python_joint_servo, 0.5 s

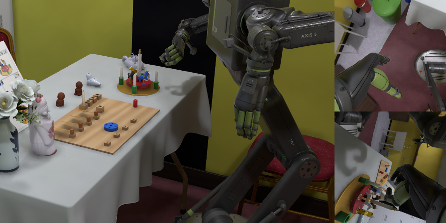R joints 112 139 -133 90 -39 79 -4, 164 -480 860, 85 16 -51, -17 98 2, 12, tips 17 28 106, 17 66 108, 6 43 74, -10 40 66, -21 39 60. L joints 65 132 -69 136 101 -78 42, 140 429 1030, -47 -32 -83, -68 -47 56, 96, tips 15 12 123, 21 -106 124, 4 -106 125, -13 -107 122, -28 -104 102. Torso joints 451. Base. Camera 721 1685 1635, -24 -88 -41, -97 24 6
right.servo_j([1.958, 2.420, -2.328, 1.574, -0.689, 1.375, -0.076])
right.gripper.move(0.012)
right.move_thumb(0.017, 0.028, 0.106)
right.move_index(0.017, 0.066, 0.108)
right.move_middle(0.006, 0.043, 0.074)
right.move_ring(-0.010, 0.040, 0.066)
right.move_little(-0.021, 0.039, 0.060)
left.servo_j([1.133, 2.299, -1.206, 2.380, 1.758, -1.354, 0.726])
left.gripper.move(0.096)
left.move_thumb(0.015, 0.012, 0.123)
left.move_index(0.021, -0.106, 0.124)
left.move_middle(0.004, -0.106, 0.125)
left.move_ring(-0.013, -0.107, 0.122)
left.move_little(-0.028, -0.104, 0.102)
torso.move(0.451)
base.move(0.000, 0.000, 0.000)

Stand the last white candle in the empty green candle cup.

right.servo_j([1.958, 2.420, -2.329, 1.573, -0.689, 1.376, -0.077])
right.gripper.move(0.069)
right.move_thumb(0.016, -0.012, 0.123)
right.move_index(0.015, 0.102, 0.124)
right.move_middle(0.006, 0.044, 0.073)
right.move_ring(-0.010, 0.041, 0.066)
right.move_little(-0.021, 0.040, 0.059)
